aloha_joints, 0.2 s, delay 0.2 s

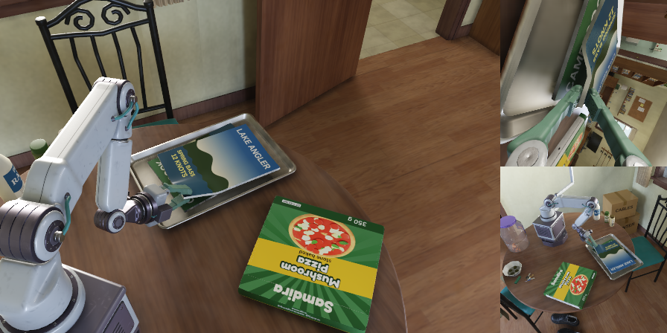R joints -9 84 136 -155 97 -71, 388 -31 47, 82 -29 -49, 46 -17 87, 6. Camera -158 -398 862, 63 23 -75, 34 -94 0
[-0.153, 1.472, 2.369, -2.712, 1.693, -1.248, 0.06]

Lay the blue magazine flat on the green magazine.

[-0.158, 1.479, 2.364, -2.714, 1.691, -1.252, 0.24]
